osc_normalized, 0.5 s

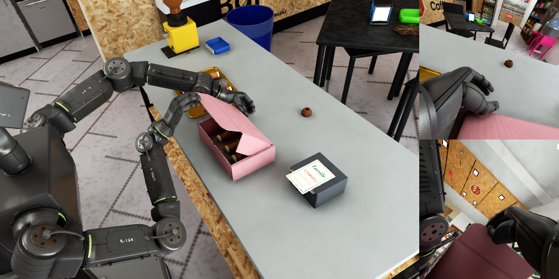R 546 119 210, 99 11 -11, 11 1 99, 0, tips 15 55 94, 18 59 106, 3 59 106, -11 61 102, -23 52 92. L 744 148 60, 28 -74 -62, -84 -49 22, 21, tips 13 -22 104, 17 -55 105, 3 -56 105, -11 -56 102, -23 -58 91. Base. Camera 379 -653 812, 17 69 -70, 92 -36 -13

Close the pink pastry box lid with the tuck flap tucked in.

[0.028, 0.002, 0.007, 0.032, -0.308, 0.003, 1.00, 0.000, 0.016, -0.006, 0.002, -0.010, -0.004, 0.000, -0.007, 0.000, 0.000, 0.000, 0.000, 0.000, 0.000, 0.000, 0.000, 0.000, 0.000, 0.000, 0.000, 0.000, 0.15, -0.003, -0.015, 0.001, 0.000, 0.000, 0.000, 0.000, 0.000, 0.000, 0.000, 0.000, 0.000, 0.000, 0.000, 0.000, 0.000, 0.000, 0.000]
